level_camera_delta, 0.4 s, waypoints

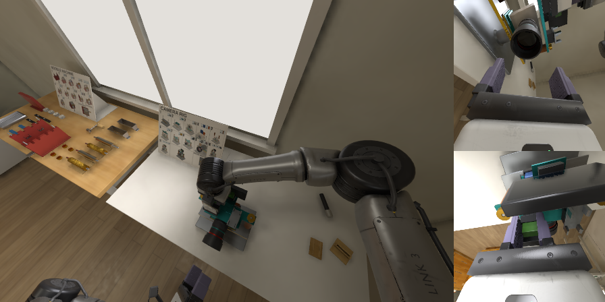R -40 533 191, 0 100 0, 90 0 -43, 27. L -88 639 -28, 48 4 87, 45 -87 -21, 82. Base. Camera 779, 0 80 60, 100 0 0

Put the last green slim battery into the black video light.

R500502500499499500515 L500500500500499499500 B501500500
